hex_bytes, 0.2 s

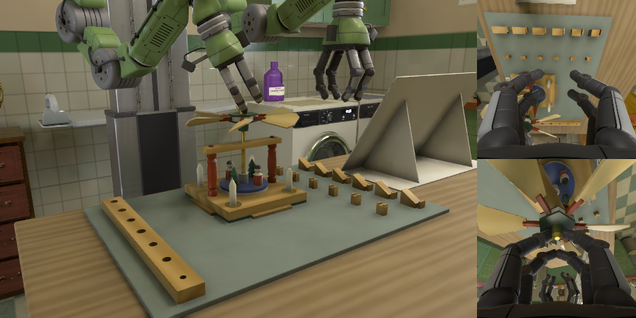R 22 88 798, 44 90 5, -7 -2 100, 10, tips 18 -12 145, 18 14 145, -18 5 142, -18 -5 142. L 216 74 813, -3 100 -3, 54 0 -84, 40, tips 18 28 146, 18 -28 147, -18 -28 146, -18 28 147. Base. Camera 309, 0 25 97, 100 1 0

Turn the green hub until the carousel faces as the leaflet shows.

7FD7F38028897FE91AFFF8008008008008008008008008008008008008017FB802800800800AE0800800800800800800800800800800800800800800800
